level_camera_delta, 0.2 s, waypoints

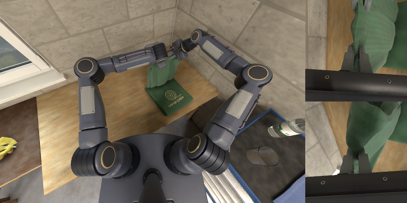R 113 513 626, -56 78 28, 41 56 -72, 8. L 40 515 586, 4 78 63, 41 56 -72, 7. Base. Head -2 61. Camera 1585, 0 88 48, 100 0 0

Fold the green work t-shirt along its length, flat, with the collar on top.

R488472521498501499498 L489472520498500499497 B500500500 E500500
